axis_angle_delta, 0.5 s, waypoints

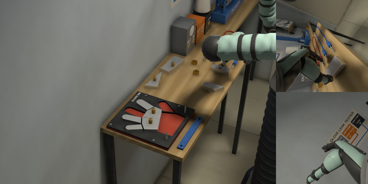R 480 -74 482, 59 79 17, 81 -59 -5, 81, tips 13 -10 103, 18 89 104, 3 89 105. L 420 -98 48, 42 7 -90, -17 99 0, 33, tips 13 -8 105, 12 -70 105, 6 -37 63. Base. Camera -44 1471 1096, 40 -69 -60, -87 -49 -2

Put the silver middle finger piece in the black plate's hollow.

right position: 0.0 0.0 0.0
left position: 0.2 0.2 -2.8; rotation: -0.71 0.47 0.53 0.1; gripper: 3.4; thumb: 0.0 0.0 0.0; index: 0.0 0.0 0.0; middle: 0.0 0.0 0.0
base: 0.0 0.0 0.0
